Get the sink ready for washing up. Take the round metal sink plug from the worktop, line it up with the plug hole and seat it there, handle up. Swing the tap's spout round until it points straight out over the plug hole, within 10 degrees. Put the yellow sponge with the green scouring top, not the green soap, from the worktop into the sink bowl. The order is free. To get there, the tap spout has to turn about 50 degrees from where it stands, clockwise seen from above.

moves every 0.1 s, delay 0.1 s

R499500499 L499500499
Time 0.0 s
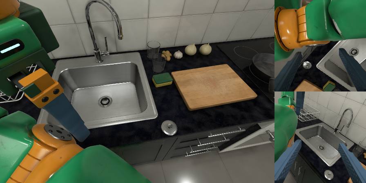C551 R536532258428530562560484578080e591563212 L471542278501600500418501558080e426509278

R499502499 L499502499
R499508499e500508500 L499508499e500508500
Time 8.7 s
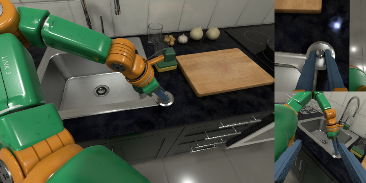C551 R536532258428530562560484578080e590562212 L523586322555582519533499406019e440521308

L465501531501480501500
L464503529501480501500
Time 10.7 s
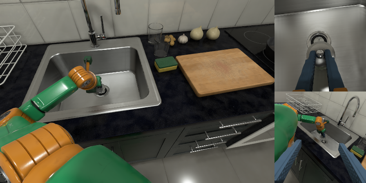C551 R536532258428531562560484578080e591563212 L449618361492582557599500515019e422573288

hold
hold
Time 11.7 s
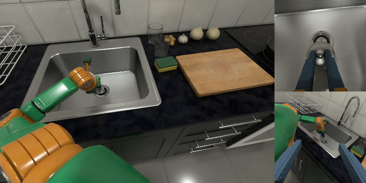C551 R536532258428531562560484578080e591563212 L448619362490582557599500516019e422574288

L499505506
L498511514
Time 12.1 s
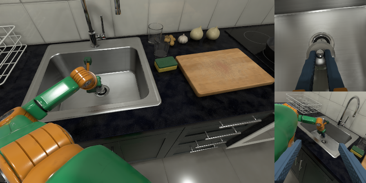C551 R536532258428530562560484578080e591563212 L447621365490582556599500517019e423574290

L498526525
L499528518
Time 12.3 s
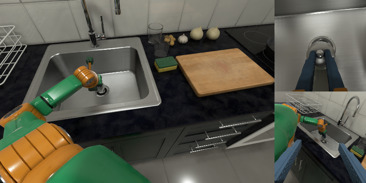C551 R536532258428531562560484578080e591563212 L446626371490582556599500517019e426575294

L499525510
L500519503
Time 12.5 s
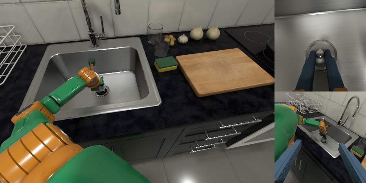C551 R536532258428531562560484578080e591562212 L446631374490582556599500517019e430577296

L500510500
hold
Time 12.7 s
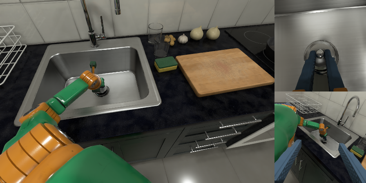C551 R536532258428531562560484578080e591562212 L446637376490582557599500517019e432579296

hold
hold
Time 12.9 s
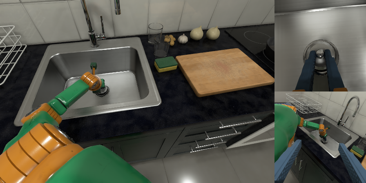C551 R536532258428531562560484578080e591562212 L446638376490582557599500517019e432580296

L500503498
L500507498
L500509498
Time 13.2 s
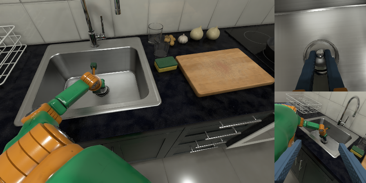C551 R536532258428531562560484578080e591562212 L446638376490582557599500517019e432580296

L500508499
L500507499
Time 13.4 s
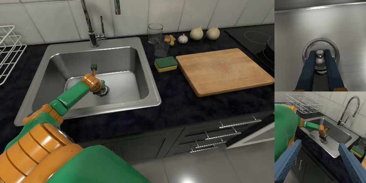C551 R536532258428531562560484578080e591562212 L446640376490582557599500517019e433581296

L500509499
L500509499
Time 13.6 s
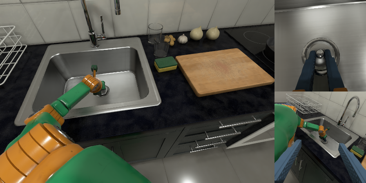C551 R536532258428530562560484578080e590563213 L445641377490581558599500517019e433581297

hold
hold
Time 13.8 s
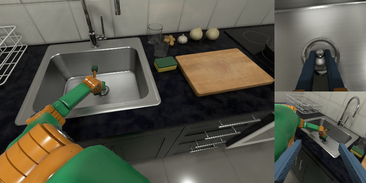C551 R536532258428530562560483578080e590563213 L445641378490581558599500517019e434582297

L499503498
L499499498
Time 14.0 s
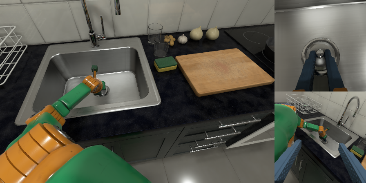C551 R536532258428530562560484578080e590563213 L446641377490581558599500517019e434582297

L499498498
hold
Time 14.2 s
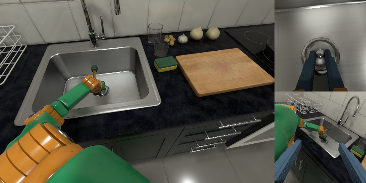C551 R536532258428530562560484578080e591563212 L446641376490581558599500517019e433581296

hold
L500498499
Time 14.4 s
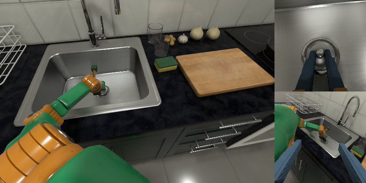C551 R536532258428531562560484578080e591562211 L446641376490582557599500517019e433581295

hold
hold
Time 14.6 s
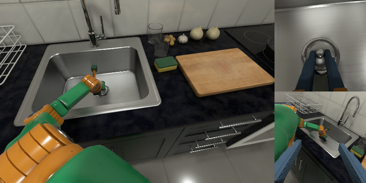C551 R536532258428531562560484578080e591562211 L446641376490582557599500517019e433581296

L500498499500500500523
hold
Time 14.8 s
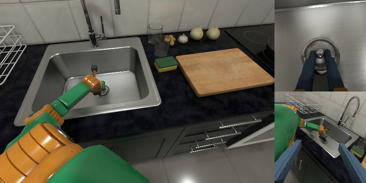C551 R536532258428531562560484578080e591562211 L446641376490582557599500517019e433581296

hold
hold
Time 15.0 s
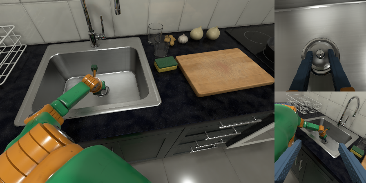C551 R536532258428531562560484578080e591562212 L446641376490582557599500517041e433581296

L500500499
hold
hold
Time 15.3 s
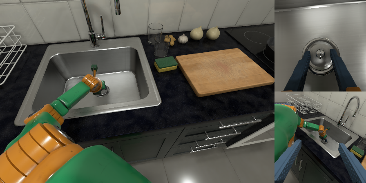C551 R536532258428531562560484578080e591562212 L446641376490582556599500517042e433581296

L500487497
L501473496500501500500
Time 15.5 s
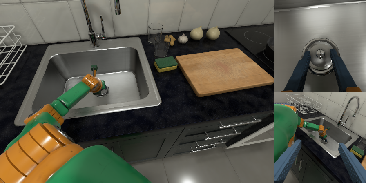C551 R536532258428531562560484578080e591562212 L446640376490582556599500517042e433581296

L507461495501505500500
L514454496502509500538
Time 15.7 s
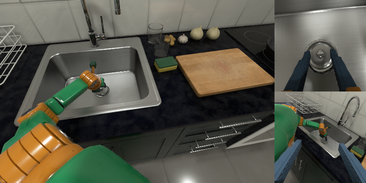C551 R536532258428530562560484578080e591562212 L446635376490582557599500516042e431578296

L522455498503514500500
L528461500504518500500
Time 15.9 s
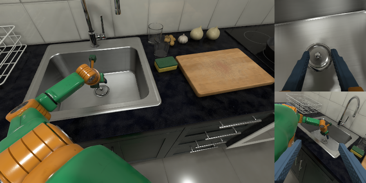C551 R536532258428530562560484578080e591563212 L450623375495581559600500508057e427574296

L531466501504519500500
L531469501504519499500
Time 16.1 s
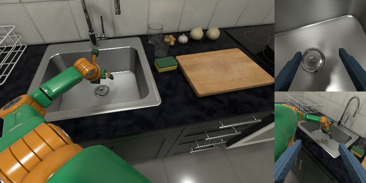C551 R536532258428530562560484578080e591563212 L456615375503579561600501494080e425570297

L531472501504520498500
L532473501504520498500
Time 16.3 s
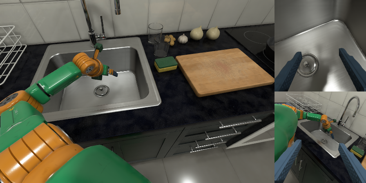C551 R536532258428530562560484578080e591563212 L463609375512577562598500481080e424567298

L533474501505520498500
L534476500505520498500
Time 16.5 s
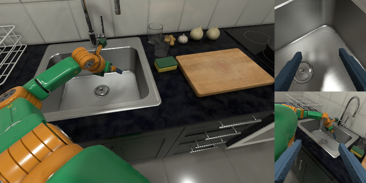C551 R536532258428530562560484578080e591563212 L470604376522575562594500467080e424565299

L536478500504520497500
L537479500503519497500
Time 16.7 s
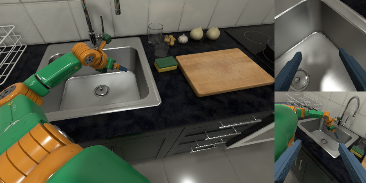C551 R536532258428531562560484578080e591562212 L477599376531573561589501454080e425563301

L537481499503519497500
L537483499504520496500
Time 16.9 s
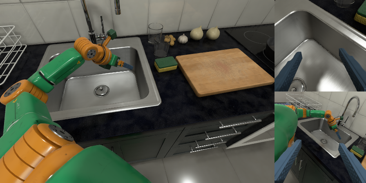C551 R536532258428531562560484578080e591562212 L483596376538572558584500445080e428563303

L538485499504520496500
L539487499503520496500
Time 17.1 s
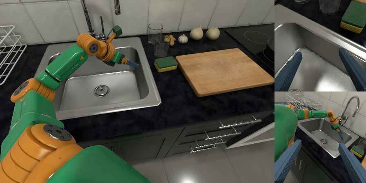C551 R536532258428531562560484578080e591562212 L490592376548569554575500434080e431565306

L540488498503520496500
L540490498503519496500
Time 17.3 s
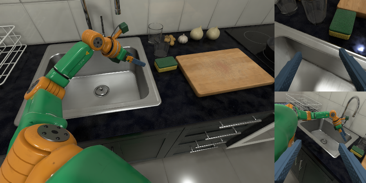C551 R536532258428531562560484578080e591562212 L498590376557567548565500424080e436566309

L539492497503518496500
L537494497502517496500
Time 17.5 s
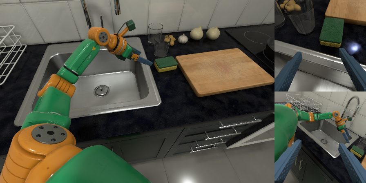C551 R536532258428531562560484578080e591562212 L509587376566564539550500414080e442567312

L530496497502514496500
L522497498502510497500
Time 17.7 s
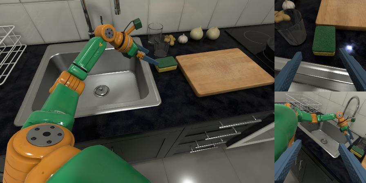C551 R536532258428531562560484578080e590562212 L517586376572562531539500408080e449566314

L511498498501505499500
hold
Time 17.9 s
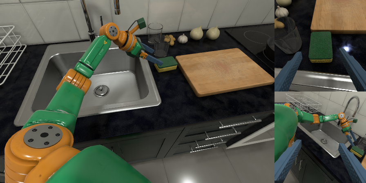C551 R536532258428530562560484578080e590562211 L520586376575560527533500406080e453566316

hold
L499500499500500499500
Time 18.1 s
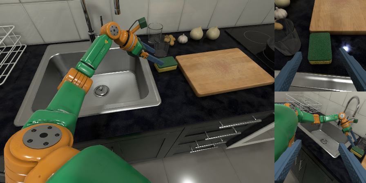C551 R536532258428530562560484578080e590562211 L521586375575561526533500406080e454565316

hold
hold
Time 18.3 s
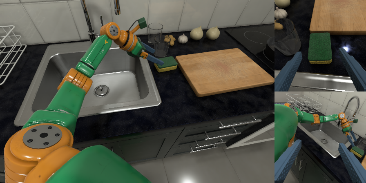C551 R536532258428530562560484578080e591562212 L521586376576560526533500406080e454565316

L504508501
L509517503
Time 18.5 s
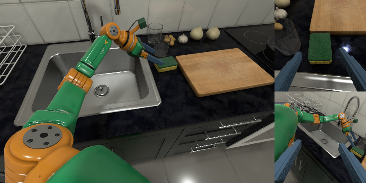C551 R536532258428530562560484578080e590562212 L521586376576560526533500406080e454565316

L512523505500499500500
L513524505
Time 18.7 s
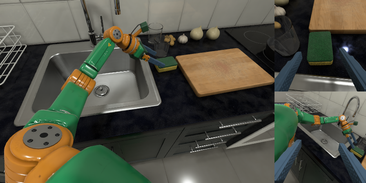C551 R536532258428530562560484578080e591562212 L523590377576560526533500406080e456566316

L511521504
L509517503
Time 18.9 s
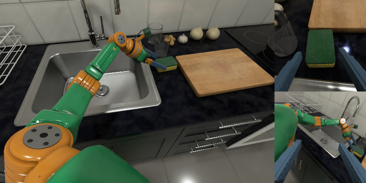C551 R536532258428531562560484578080e590562211 L526596378576560527534499406080e459567316

L505509501
hold
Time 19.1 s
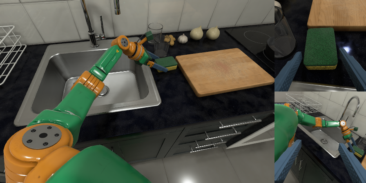C551 R536532258428530562560484578080e590562211 L528599379575560527534500406080e462568316

hold
L499500499500499500460
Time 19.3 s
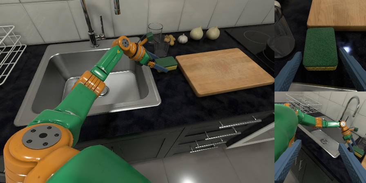C551 R536532258428530562560484578080e590562211 L528600379575560527534500406080e463568316

L499500499500499500460
L499500499500500500469
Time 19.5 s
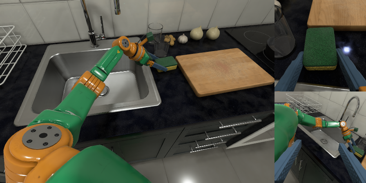C551 R536532258428530562560484578080e590562212 L528600379575560527534500406055e463568316

hold
L500500499500500500495
